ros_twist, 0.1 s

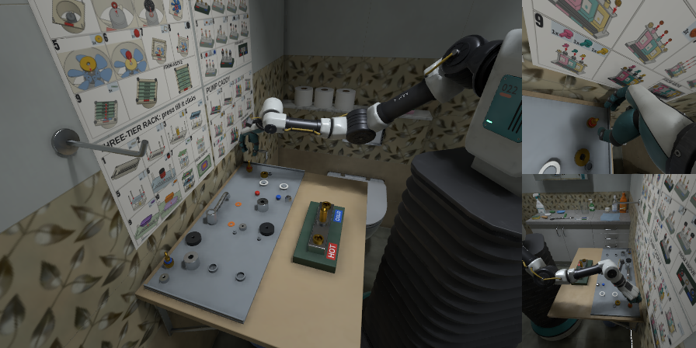R 527 -583 110, 6 4 -100, 61 -79 1, 42, tips 15 19 124, 24 75 125, 6 77 125, -10 40 65, -21 39 59. Base. Camera 622 399 638, -12 -83 -55, -99 16 -3

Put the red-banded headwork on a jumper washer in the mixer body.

twist: {linear: {x: 0.013, y: -0.005, z: -0.001}, angular: {x: -0.09, y: 0.09, z: 0.67}}
gripper: {position: 0.033}
thumb: {thumb_x: 0.000, thumb_y: 0.000, thumb_z: 0.000}
index: {index_x: 0.000, index_y: 0.000, index_z: 0.000}
middle: {middle_x: 0.000, middle_y: 0.000, middle_z: 0.000}
ring: {ring_x: 0.000, ring_y: 0.000, ring_z: 0.000}
little: {little_x: 0.000, little_y: 0.000, little_z: 0.000}
cmd_vel: {linear: {x: 0.000, y: 0.000}, angular: {z: 0.00}}
